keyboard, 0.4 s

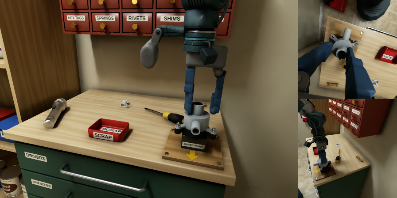R 110 168 419, 0 100 -1, -96 0 27, 42. Camera 284, 1 34 94, 100 -3 0

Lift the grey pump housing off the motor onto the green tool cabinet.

> x42
